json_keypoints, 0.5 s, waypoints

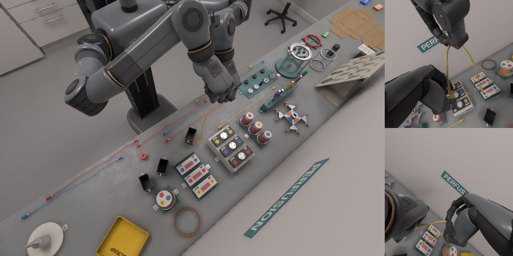R 579 -79 1319, 1 0 -100, 100 -3 1, 0, tips 18 37 108, 24 51 109, 6 44 65, -13 42 58. L 557 -8 1221, -8 -13 -99, -99 9 7, 20, tips 17 -28 123, 25 -65 125, 6 -64 124, -13 -40 67. Base. Camera 730 -365 1780, -24 32 -92, 71 70 6
{"right": {"points": [578.4, -79.4, 1438.5, 569.4, -78.8, 1318.5, 589.4, -79.4, 1318.6], "thumb": [17.8, 37.5, 107.7], "index": [24.3, 51.0, 109.2], "middle": [5.6, 44.1, 65.5], "ring": [-13.4, 41.9, 58.1]}, "left": {"points": [565.9, 6.8, 1339.6, 536.7, -6.6, 1222.3, 576.4, -10.2, 1219.6], "thumb": [16.9, -28.0, 123.4], "index": [25.1, -64.5, 124.7], "middle": [5.6, -64.3, 124.4], "ring": [-13.1, -40.0, 66.9]}, "base": [0.0, 0.0, 0.000]}

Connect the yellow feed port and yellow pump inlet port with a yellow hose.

{"right": {"points": [578.2, -78.9, 1438.7, 569.3, -78.3, 1318.7, 589.3, -78.9, 1318.8], "thumb": [17.8, 41.5, 106.0], "index": [24.3, 47.5, 107.0], "middle": [5.6, 44.1, 65.4], "ring": [-13.3, 42.0, 58.0]}, "left": {"points": [565.8, 7.2, 1339.7, 544.3, -6.9, 1221.8, 568.6, -9.1, 1220.2], "thumb": [16.9, -35.2, 123.4], "index": [23.7, -55.1, 124.8], "middle": [5.6, -54.7, 124.5], "ring": [-13.1, -40.0, 67.0]}, "base": [0.0, 0.0, -0.001]}
